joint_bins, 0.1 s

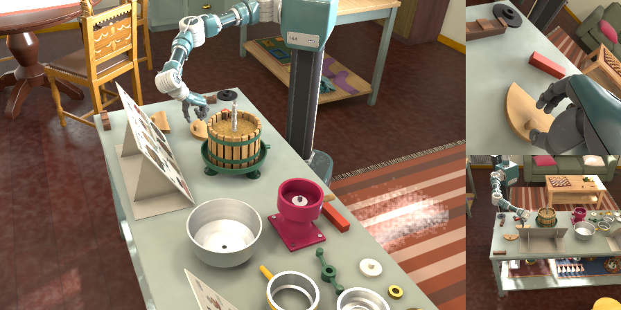R joints 82 41 -93 55 -64 105 51, 557 -281 72, -1 -1 -100, -83 56 0, 31, tips 15 23 124, 24 69 126, 6 70 125, -10 40 66, -21 39 60. Torso joints 590. Base. Camera 1844 407 980, -74 -30 -60, -39 92 1

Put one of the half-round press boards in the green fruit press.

127 126 128 125 128 127 126 83 128 128 128 128 128 128 128 128 128 128 128 128 128 128 128 128 128 128 128
